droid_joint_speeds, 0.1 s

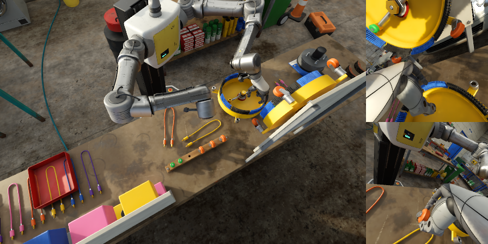R joints 87 74 -79 112 135 -68 -67, 526 -216 166, -1 -1 -100, -42 91 -1, 19, tips 14 25 134, 16 73 135, 7 48 68, -11 46 60. L joints 94 42 -90 101 59 -70 89, 723 31 167, 0 0 -100, -100 0 0, 34, tips 13 -16 134, 16 -86 135, 7 -47 80, -11 -43 71. Torso joints 682. Base. Camera 738 -670 1024, -26 36 -90, 80 60 0

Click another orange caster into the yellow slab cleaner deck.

[0.32, -0.10, -0.28, 0.69, -0.52, 0.96, 1.39, 0.96, 0.000, 0.000, 0.000, 0.000, 0.000, 0.000, 0.000, 0.000, 0.000, 0.000, 0.000, 0.000, -0.01, -0.01, -0.01, -0.01, -0.02, 0.01, 0.01, 0.67, 0.000, 0.000, 0.000, 0.000, 0.000, 0.000, 0.000, 0.000, 0.000, 0.000, 0.000, 0.000, 0.009, 0.000, 0.000, 0.00]
